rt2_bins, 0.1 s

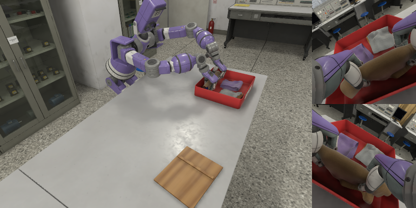R 686 -58 838, -14 14 -98, 99 0 -14, 13, tips 14 21 125, 20 52 126, 4 46 125, -12 54 121. L 692 74 837, -14 -14 -98, -99 0 14, 13, tips 14 -21 125, 25 -52 126, 4 -46 125, -12 -47 121. Base. Camera 1008 -1211 1543, -45 68 -59, 85 53 -4

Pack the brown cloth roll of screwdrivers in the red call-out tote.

0 128 128 128 128 128 128 255 128 128 128 128 128 128 128 128 128 128 128 128 128 128 128 128 128 128 254 128 128 128 128 128 128 128 128 128 128 128 128 128 128 128
